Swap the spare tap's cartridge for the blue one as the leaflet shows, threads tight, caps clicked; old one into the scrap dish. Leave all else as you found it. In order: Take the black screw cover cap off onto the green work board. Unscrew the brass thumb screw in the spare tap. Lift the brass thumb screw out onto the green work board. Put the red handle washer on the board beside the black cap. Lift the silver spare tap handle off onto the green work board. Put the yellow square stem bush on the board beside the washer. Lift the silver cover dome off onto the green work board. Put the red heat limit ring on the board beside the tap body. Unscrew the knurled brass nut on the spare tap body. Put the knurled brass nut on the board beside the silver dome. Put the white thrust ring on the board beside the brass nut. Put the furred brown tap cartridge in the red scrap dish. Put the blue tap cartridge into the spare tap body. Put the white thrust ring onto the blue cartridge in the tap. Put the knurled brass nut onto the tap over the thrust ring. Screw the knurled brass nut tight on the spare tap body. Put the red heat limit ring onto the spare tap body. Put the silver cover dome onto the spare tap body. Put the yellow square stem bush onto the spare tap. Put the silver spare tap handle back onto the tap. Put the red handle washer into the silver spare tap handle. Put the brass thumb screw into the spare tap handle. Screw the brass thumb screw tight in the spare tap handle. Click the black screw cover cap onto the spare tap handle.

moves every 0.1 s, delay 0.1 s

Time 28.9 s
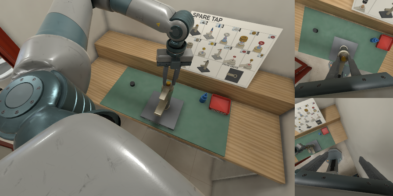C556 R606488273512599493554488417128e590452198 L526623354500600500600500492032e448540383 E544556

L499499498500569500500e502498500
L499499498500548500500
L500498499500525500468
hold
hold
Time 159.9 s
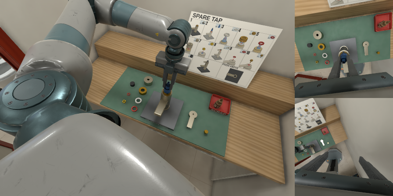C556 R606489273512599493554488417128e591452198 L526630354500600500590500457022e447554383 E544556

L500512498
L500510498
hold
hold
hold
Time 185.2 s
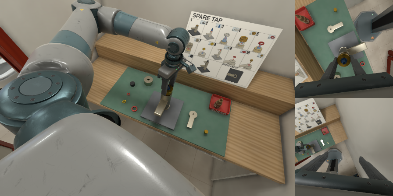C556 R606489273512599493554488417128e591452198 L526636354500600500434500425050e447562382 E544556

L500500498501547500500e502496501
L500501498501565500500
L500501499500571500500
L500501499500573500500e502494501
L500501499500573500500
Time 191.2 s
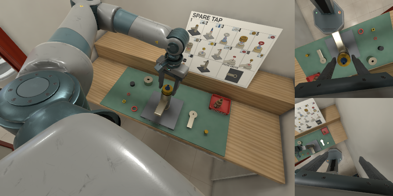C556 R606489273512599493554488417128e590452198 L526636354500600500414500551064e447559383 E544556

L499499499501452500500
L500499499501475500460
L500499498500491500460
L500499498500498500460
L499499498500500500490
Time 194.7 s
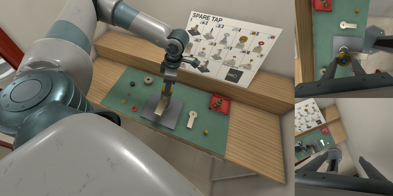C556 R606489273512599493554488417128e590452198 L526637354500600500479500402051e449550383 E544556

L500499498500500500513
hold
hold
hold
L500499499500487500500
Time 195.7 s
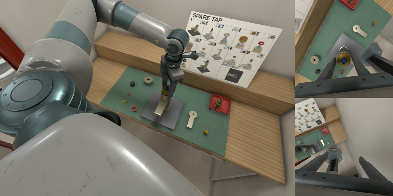C556 R606489273512599493554488417128e590452198 L526637354500600500540500408064e449551383 E544556

L500499499500426500500e499505500
L500499499500426500500
L500499498500426500500
L500499498500427500500
L500499498501427500500e502505500
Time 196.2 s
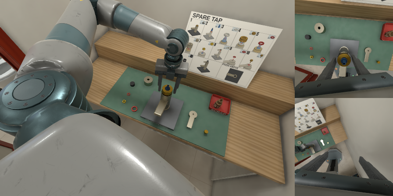C556 R606489273512599493554488417128e590452198 L526637354500600500600500490064e448554383 E544556

L500499499501427500500
L500499498500427500500
L500499498500426500500e500504500
L500499499500426500500
L500498499500426500500
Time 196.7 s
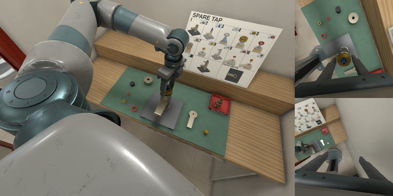C556 R606489273512599493554488417128e590452198 L526637354500600500557500582064e448556383 E544556

L500499499501427500500e501504500
L499499498501427500500
L500499498501427500500
L500499498500426499500e500505499
L500499499500426499500
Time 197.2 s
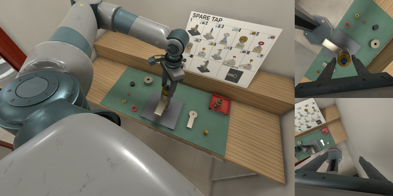C556 R606489273512599493554488417128e590452198 L526637354500600500456500590064e447558383 E544556

L500499499500426500500
L500499499500427500500
L500499499500437500500e501503500
L500499499500460500500
L500499498500481500460
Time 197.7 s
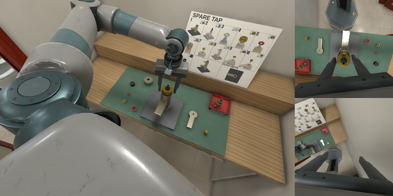C556 R606489273512599493554488417128e590452198 L526637354500600500401500511064e447560382 E544556

L500499498500494500460
L500499499501499500460
L499499499501500500490
L499499499501511500490
L499499499501533500490
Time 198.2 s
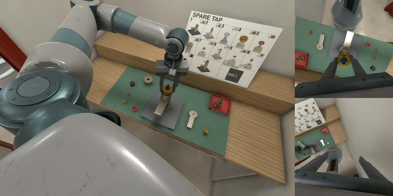C556 R606488273512599493554488417128e590452198 L526636354500600500400500502050e447559382 E544556

L499499499501554500500
L500499499501567500500e502494501
L500499499501572500500
L500499499501573500500
L500499499501574500500
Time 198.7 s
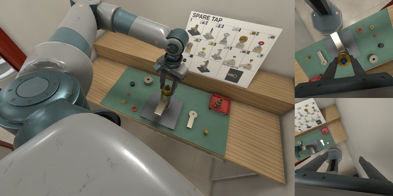C556 R606489273512599493554488417128e590452198 L526637354500600500440500580050e447558383 E544556

L500499499501574500500e502495501
L500499498501574500500
L500499498500573500500
L500499498500573500500e502495501
L500499498500574500500
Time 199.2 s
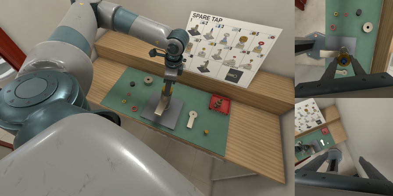C556 R606489273512599493554488417128e590452198 L526637354500600500531500595050e448557383 E544556

L500499498500574500500e503492501
L500499498500574500500
L500499498500574500500
L500499498500574500500
L500499498500573500500e500495501
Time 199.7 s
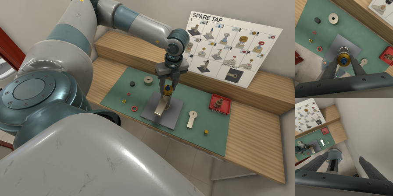C556 R606489273512599493554488417128e590452198 L526637354500600500598500519050e448554383 E544556

L499499498500573500500
L499499498500573500500
L499499498500574500500e503494500
L499499498500574500500
L499499498500574500500
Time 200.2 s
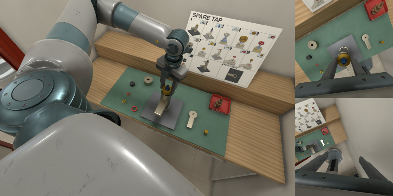C556 R606489273512599493554488417128e590452198 L526637354500600501564500423050e448553383 E544556

L499499498500574500500
L499499498500565500500e503496500
L499499498500543500500
hold
hold
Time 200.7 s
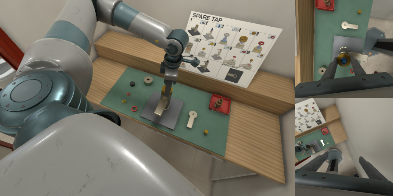C556 R606489273512599493554488417128e590452198 L526637354500600500481500402050e449551383 E544556

hold
hold
L499499498500500500513
hold
hold
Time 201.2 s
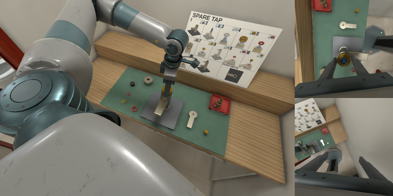C556 R606489273512599493554488417128e590452198 L526637354500600500478500402063e449550383 E544556

hold
L500499499500498500500
L500499499500481500500
L500499499500458500500
L500499499500439500500e502503500
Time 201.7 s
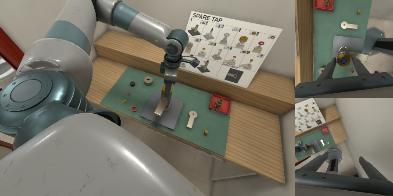C556 R606489273512599493554488417128e590452198 L526637354500600500489500401063e448551383 E544556

L500499499500430500500
L500499499500427500500
L500499499500426500500
L500499499500426500500e501504500
L500499498500426500500
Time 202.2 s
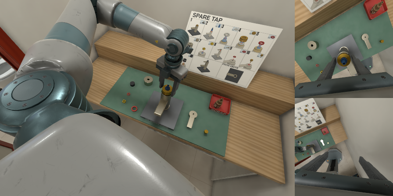C556 R606489273512599493554488417128e590452198 L526637354500600500578500437063e448553383 E544556

L500499498500427500500
L500499498500427500500
L500499499500427500500e500504500
L500499499500426500500
L500499499500426499500
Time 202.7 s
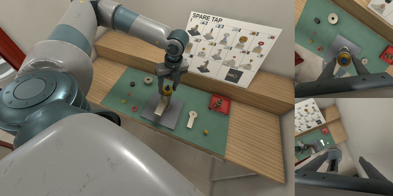C556 R606489273512599493554488417128e590452198 L526637354500600500588500547063e448555383 E544556

L500499498500426499500
L500499498500427500500e500504500
L500499499500427500500
L500499499500427500500
L500499499500426500500
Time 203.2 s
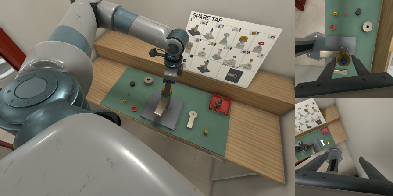C556 R606489273512599493554488417128e590452198 L526637354500600500512500599063e447557383 E544556

L500499498500426500500e500503500
L500499499501426500500
L500499498501427500500
L500499498500427500500
L500499498500427500500e500505500
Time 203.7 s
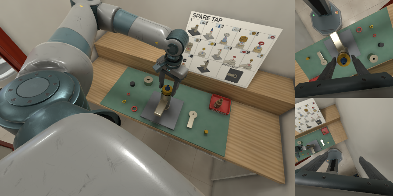C556 R606489273512599493554488417128e590452198 L526637354500600500419500559063e447559383 E544556

L499499499500443500500
L499499499500466500460
L500499499500486500460
L500499499500496500460
L499499499500499501490
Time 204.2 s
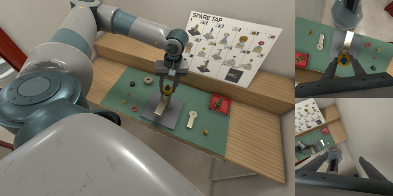C556 R606489273512599493554488417128e590452198 L526637354501600500400501501051e446560382 E544556

L499499499500501501490
L499499499500517501490
L499499499500540501500
L499499499500560501500
L500499499500570500500e503493501
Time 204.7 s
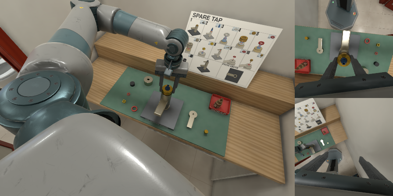C556 R606489273512599493554488417128e590452198 L526637354500600500404500526051e446560383 E544556

L500499499501573500500
L500499499501573500500
L500499499501573500500
L500499499501574500500e503494501
L500499498501574500500
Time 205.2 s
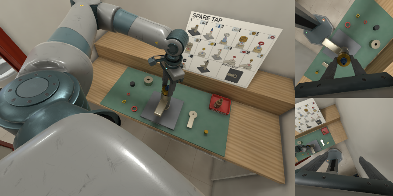C556 R606489273512599493554488417128e590452198 L526637354500600500474500597051e447558383 E544556

L500499498501574500500
L500499498501574500500e502495501
L500499498501574500500
L500499498501574500500
L500499498500573500500e503493501
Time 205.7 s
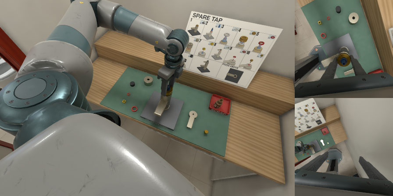C556 R606489273512599493554488417128e590452198 L526637354500600500572500569051e448556383 E544556

L500499498500573500500
L500499498500573500500
L500499498500574500500
L499499498500574500500e503495500
L499499498500574500500
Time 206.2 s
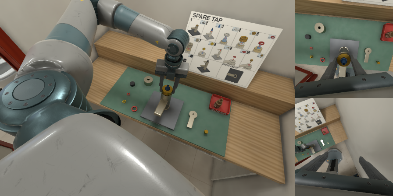C556 R606489273512599493554488417128e590452198 L526637354500600500596500470051e448554383 E544556

L499499498500574500500
L499499498500574500500e501494501
L499499498500573500500
L499499498500573500500
L499499498500559500500
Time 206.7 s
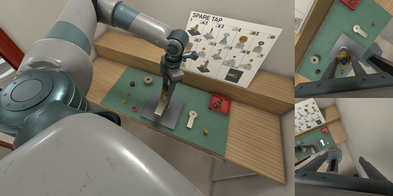C556 R606489273512599493554488417128e590451198 L526637354500600500520500402051e449551383 E544556

L499499498500536500500
hold
hold
hold
hold
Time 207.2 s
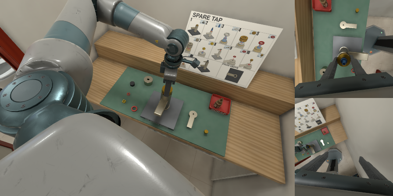C556 R606488273512599493554488417128e590452198 L526637354500600500478500402051e449551383 E544556

L499499498500500500513
hold
hold
hold
L501499499500494500500
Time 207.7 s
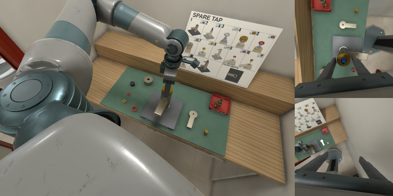C556 R606488273512599493554488417128e590452198 L526637354500600500478500402064e449551383 E544556

L501499499500474500500e503500500
L500499499500451500500
L500499499500435500500e501503500
L499499499500429500500
L499499499500427500500e500503500
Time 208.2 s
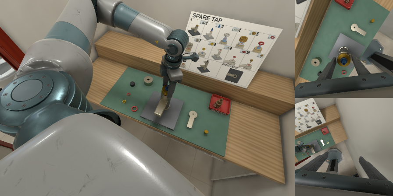C556 R606489273512599493554488417128e590452198 L526638354500600500532500405064e449552383 E544556

L500499499500427500500
L500499499500426500500
L500499498500426500500
L500499498500426500500e500505500
L500499498500427500500
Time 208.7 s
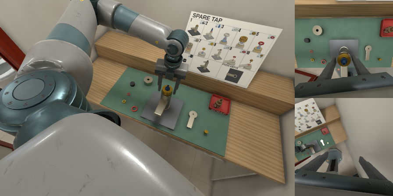C556 R606489273512599493554488417128e590452198 L526638354500600500598500482064e448554383 E544556

L500499499500427500500
L500499499500427500500e500503500
L500499499500426500500
L500499499501426500500
L500499498501426500500
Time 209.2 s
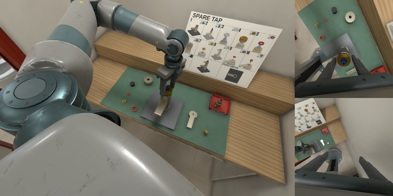C556 R606489273512599493554488417128e590452198 L526638354500600500564500577064e448556383 E544556

L500499498501427500500e501505500
L500499498500427500500
L500499499500427500500
L500499499500426500500e499504500
L500499499501426499500
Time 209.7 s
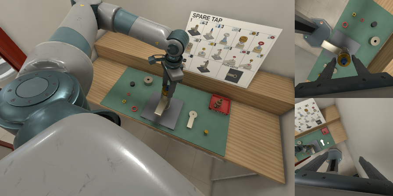C556 R606489273512599493554488417128e590452198 L526638354500600500464500593064e447558383 E544556

L499499498501426500500
L499499498500427500500
L500499499500427500500e499505500
L500499499500427500500
L500499499500429500500
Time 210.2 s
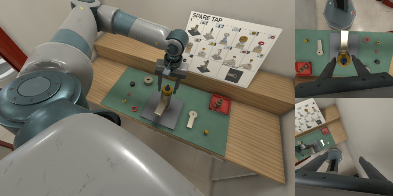C556 R606489273512599493554488417128e590452198 L526637354500600500401500514064e447560382 E544556

L500499498500447500500
L500499498500470500460
L500499498500489500460
L500499498500497500490
L500499498500500500490
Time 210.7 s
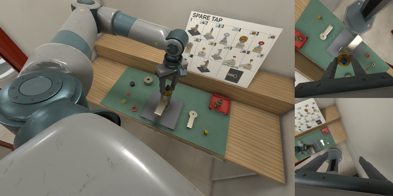C556 R606489273512599493554488417128e590452198 L526637354500600500409500458050e446562382 E544556

L500499498500503500490
L500499498500521500500e502495501
L500499498500543500500
L499499498500561500500
L499499498501569500500
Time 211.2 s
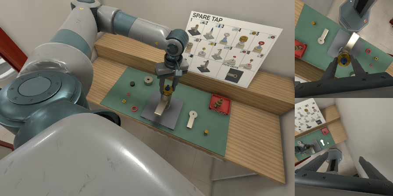C556 R606489273512599493554488417128e590452198 L526637354500600500401500485050e447561382 E544556

L499499498501571500500e502493501
L499499498501571500500
L499499498501572500500
L499499498501572500500
L499499498500572500500e502494501
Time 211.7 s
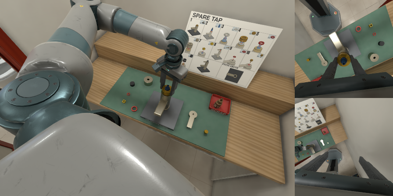C556 R606489273512599493554488417128e590452198 L526637354500600500436500577050e447559382 E544556

L499499498500572500500
L499499498500572500500
L499499498500572500500
L499499498500571500500e502493501
L499499498500571500500
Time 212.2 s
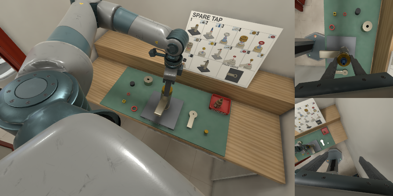C556 R606488273512599493554488417128e590452198 L526637354500600500534500594050e447557383 E544556

L499499498500572500500
L499499499500572500500
L499499499500572500500e504495500
L499499499500572500500
L499499499500572500500
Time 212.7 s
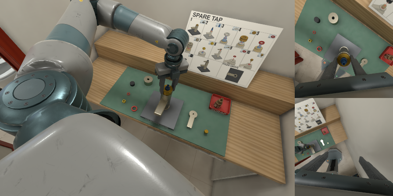C556 R606488273512599493554488417128e590452198 L526637354500600500598500519050e448555383 E544556

L500499499500571500500e502494501
L500499499500571500500
L500499499500572500500
L500499499500571500500e502494501
L500499499500563500500
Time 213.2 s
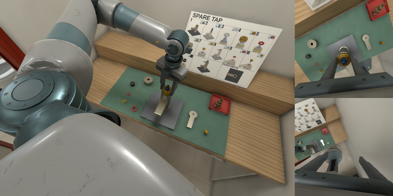C556 R606489273512599493554488417128e590452198 L526638354500600500566500425050e449553383 E544556

L500499499500552500500
L500499498500544500500
L500499498500540500500
L500499498500530500500
hold
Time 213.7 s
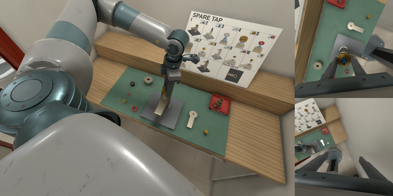C556 R606489273512599493554488417128e590452198 L526638354500600500504500400050e449551383 E544556

L500499498500510500500
hold
hold
hold
L500499498500504499516
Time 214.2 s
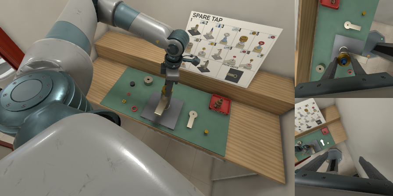C556 R606489273512599493554488417128e590452198 L526638354500600500495500400050e449551383 E544556

hold
hold
hold
hold
hold
L499489499
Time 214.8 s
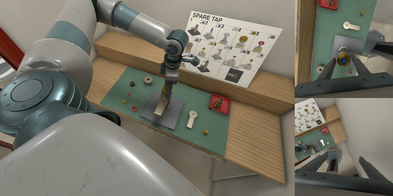C556 R606489273512599493554488417128e590452198 L526638354500600500492500400066e449551383 E544556

L499476499e501485499
L499458499
L496445498500499500500
L484447497500494501500
L468458495500488501500
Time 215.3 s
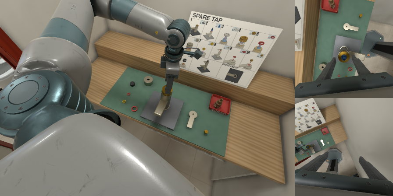C556 R606489273512599493554488417128e590452198 L526627354501600500492500400066e447545383 E544556

L452482495500479501500
L442505494500472500484
L440526496500467500500
L443539497500466500500
L450548498500465501500e451521480
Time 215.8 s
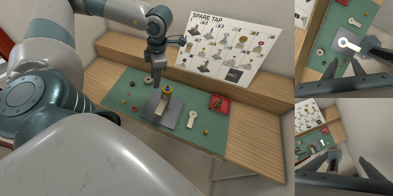C556 R606489273512599493554488417128e591452198 L508621353501600500522500402050e427545378 E544556

L455553497500465501500e459520481
L461557496500465501500e467518484
L465560495500465500500
L471563494500465500500
L476564494500466500500
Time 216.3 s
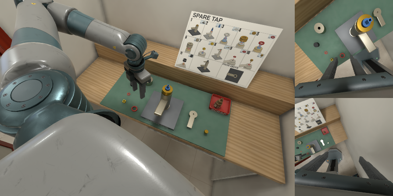C556 R606488274512599493554488417128e591452198 L489643352500600500567500426050e410553371 E544556

L483560494500471500500
L489552495500478500500
L494540497501486500500
L498528498
L499515498
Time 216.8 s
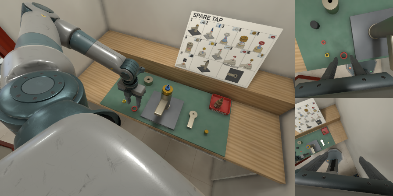C556 R606488274512599493554488417128e591452198 L482667350500600500590500457050e409561370 E544556

L500506499
hold
hold
L500499499
hold
L500503499
